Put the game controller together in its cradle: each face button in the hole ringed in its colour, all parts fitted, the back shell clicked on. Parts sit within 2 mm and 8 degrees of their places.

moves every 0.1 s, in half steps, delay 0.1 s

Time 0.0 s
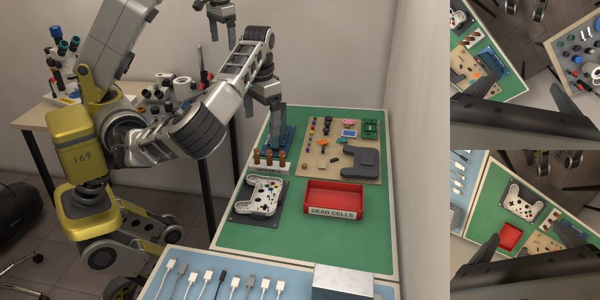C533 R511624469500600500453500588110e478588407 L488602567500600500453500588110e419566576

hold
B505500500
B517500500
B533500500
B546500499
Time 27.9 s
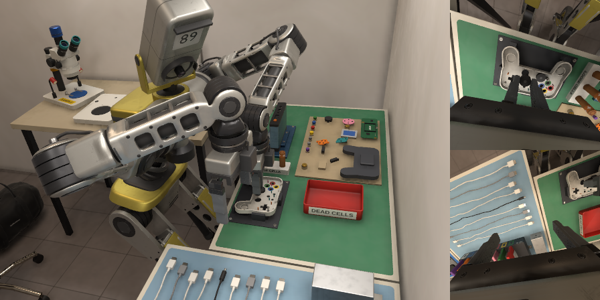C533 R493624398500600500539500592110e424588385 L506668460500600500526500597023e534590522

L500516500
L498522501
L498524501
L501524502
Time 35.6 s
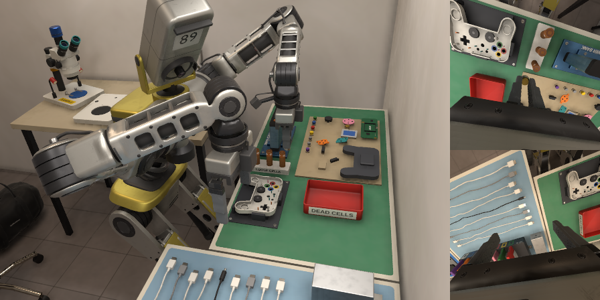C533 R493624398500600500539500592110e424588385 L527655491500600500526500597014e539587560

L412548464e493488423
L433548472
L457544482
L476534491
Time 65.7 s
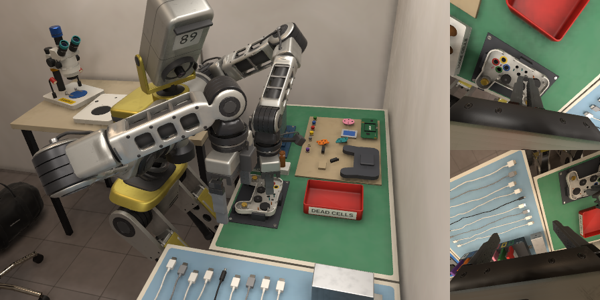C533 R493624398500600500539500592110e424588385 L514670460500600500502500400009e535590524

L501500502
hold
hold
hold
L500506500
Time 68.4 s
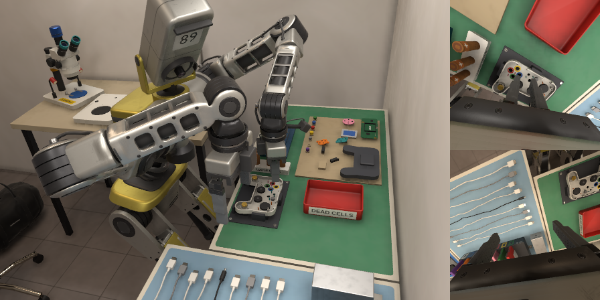C533 R493624398500600500539500592110e424588385 L519664471500600499502499400020e537587534

L558476614
L558482614
L559488616
L559494618e478524626
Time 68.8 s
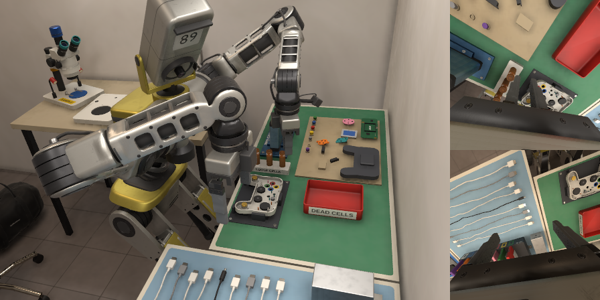C533 R493624398500600500539500592110e424588385 L532659494500600499502499400020e539588561

L559502618e471532618
L561508615e466542609
L560520613
L556530608
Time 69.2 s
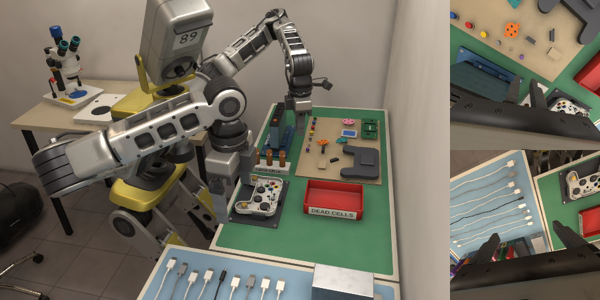C533 R493624398500600500539500592110e424588385 L544660519500600499502499400020e534595587

L544542589
L532550563
L521548535e492538521
L512540517
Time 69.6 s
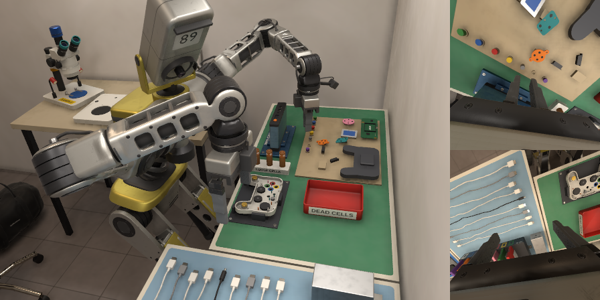C533 R493624398500600500539500592110e424588385 L552669536499600499502499400020e527606602

L504526507
L501514502
L500506500
hold
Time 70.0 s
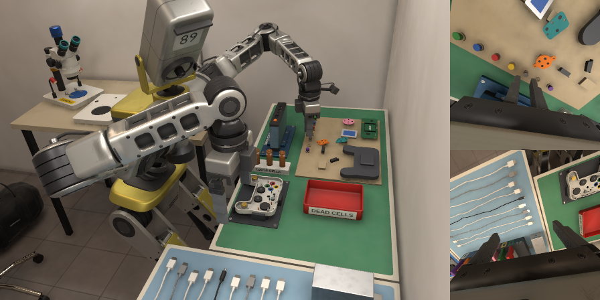C533 R493624398500600500539500592110e424588385 L553674537500600500502500400020e527610604

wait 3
L500506500
L500512500
L499514498
L499514498
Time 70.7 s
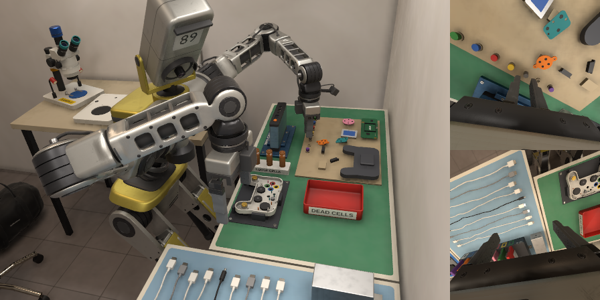C533 R493624398500600500539500592110e424588385 L553675537500600500502500400020e527611604

L500514500
L500510500
L500506500
L500504500
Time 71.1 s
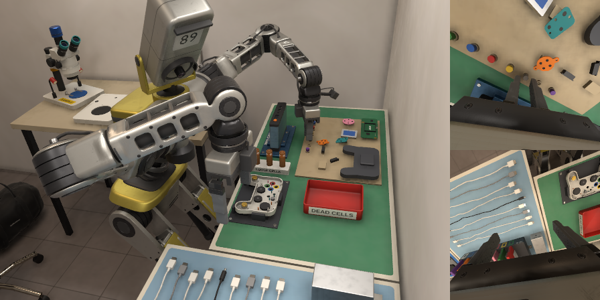C533 R493624398500600500539500592110e424588385 L553678537500600500502500400020e527611603

hold
hold
L500500500500500500490
hold
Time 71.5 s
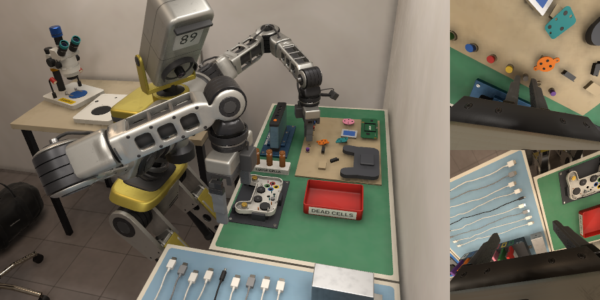C533 R493624398500600500539500592110e424588385 L553678537500600500502500400020e527611603

hold
hold
L500500500500500500496
hold
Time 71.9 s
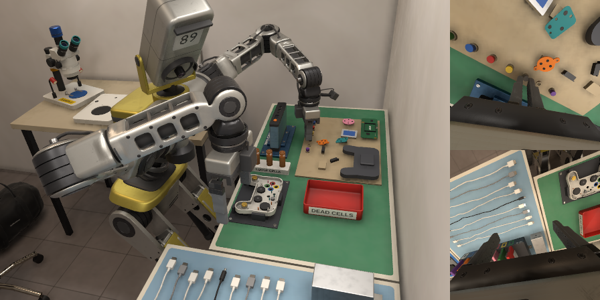C533 R493624398500600500539500592110e424588385 L553678537500600500502500400010e527611603

hold
hold
L500486500
L499470498
L491454486500504500500
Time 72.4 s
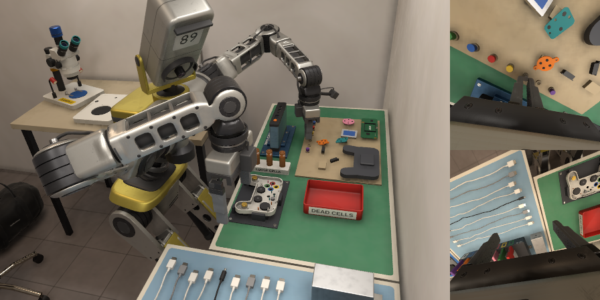C533 R493624398500600500539500592110e424588385 L553677537500600500502500400010e527611603

L481446466500510500500
L465444435500520500500
L453450408500530500500e538442428
L444460394500534500500
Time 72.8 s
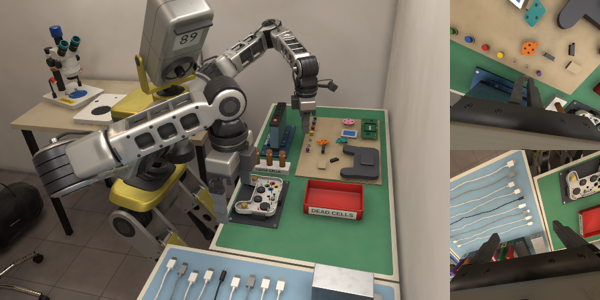C533 R493624398500600500539500592110e424588385 L548665527500600500492500400010e530606599

L441468389500534500500
L440476387501536502500
L440482387499536502500e527460383
L440488387498536501500
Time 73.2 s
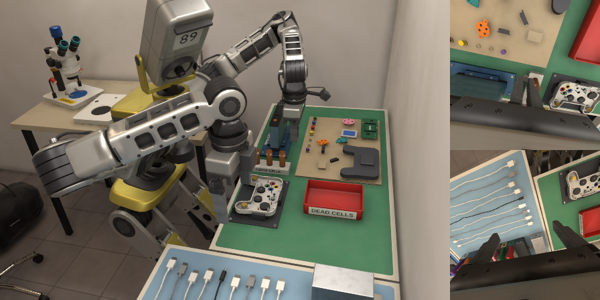C533 R493624398500600500539500592110e424588385 L535659503500600501466501406010e538595577

L440494387498536501500
L439508385498536501500
L443518390498534501500
L453530410498528501500
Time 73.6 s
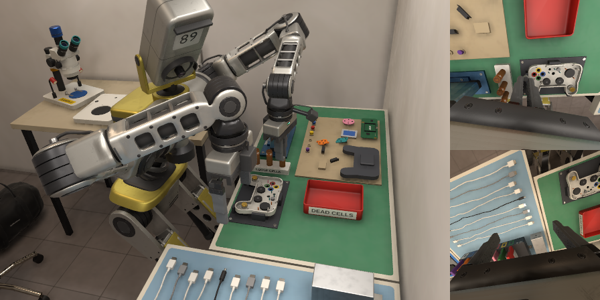C533 R493624398500600500539500592110e424588385 L522659479500600500443500418010e541590551

L467540435498520501500
L482544462498512501500
L492538481
L498526494
